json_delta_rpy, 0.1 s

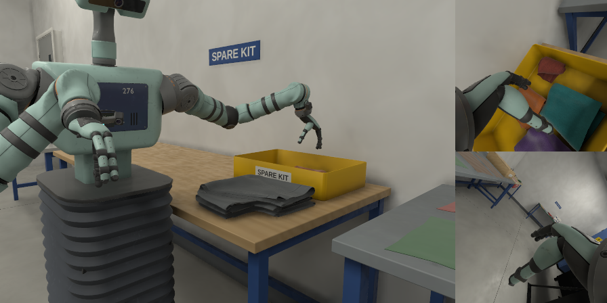R 450 -169 221, 31 -4 -95, 94 -14 31, 81, tips 13 -10 103, 18 88 105, 3 89 105. L 221 714 172, 0 -27 -96, -24 -93 27, 81, tips 12 10 103, 18 -90 104, 3 -89 105. Base. Camera 972 -360 349, -75 65 -16, 66 75 0

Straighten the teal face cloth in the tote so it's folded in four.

{"left": {"position": {"x": -4.6, "y": -2.5, "z": 5.9}, "rotation": {"roll": -0.6, "pitch": -0.5, "yaw": -2.3}}}
